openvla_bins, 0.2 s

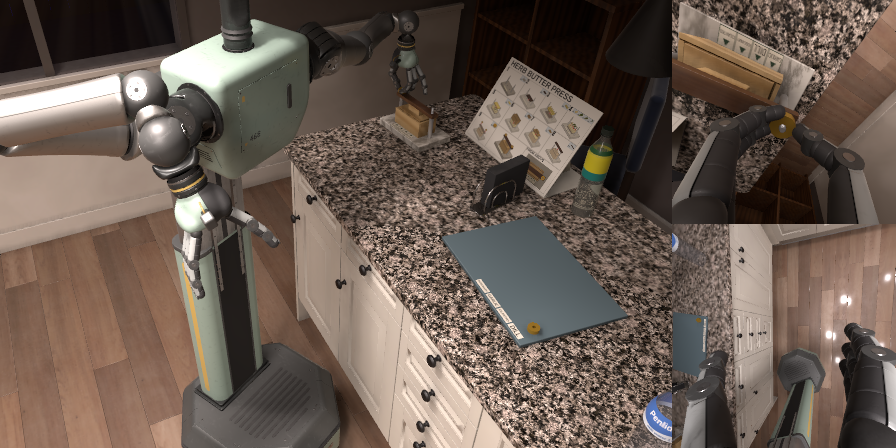R -173 64 1079, 38 82 43, -84 50 -22, 126, tips 0 -75 145, 23 74 147, 0 74 147, -23 74 147. L 236 -482 2247, 0 78 63, -79 -39 48, 21, tips 0 18 144, 23 -8 143, 0 -21 147, -23 -77 145. Base. Camera 1187, 1 -77 -63

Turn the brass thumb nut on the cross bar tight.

128 128 128 128 128 128 255 128 128 128 128 128 128 128 128 128 128 128 128 129 128 128 128 131 130 12 128 128 128 128 128 128 128 128 128 128 128 128 128 128 128
